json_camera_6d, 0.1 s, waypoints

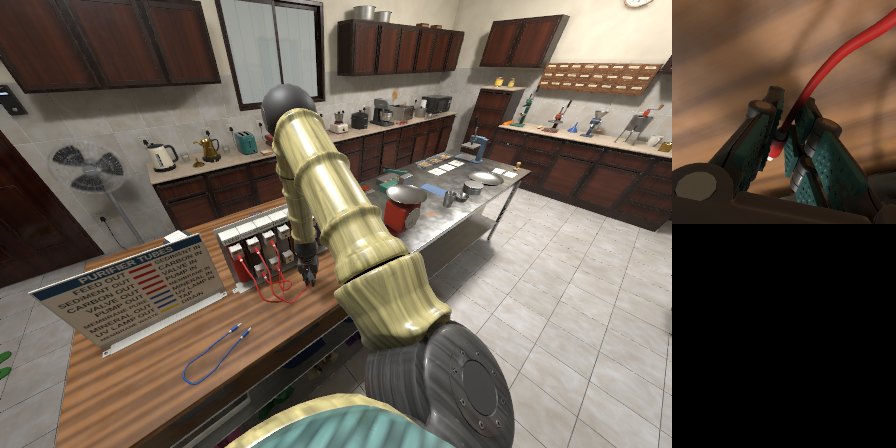R -114 249 1002, 0 72 69, -100 -3 4, 13. Base. Head -54 36. Camera 845, 0 -80 -59
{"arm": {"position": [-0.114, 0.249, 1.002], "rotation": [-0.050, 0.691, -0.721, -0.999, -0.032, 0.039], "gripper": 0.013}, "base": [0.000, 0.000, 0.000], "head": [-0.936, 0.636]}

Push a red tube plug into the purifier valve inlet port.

{"arm": {"position": [-0.109, 0.235, 1.004], "rotation": [0.091, 0.724, -0.684, -0.996, 0.053, -0.077], "gripper": 0.000}, "base": [0.000, 0.000, 0.000], "head": [-0.925, 0.637]}
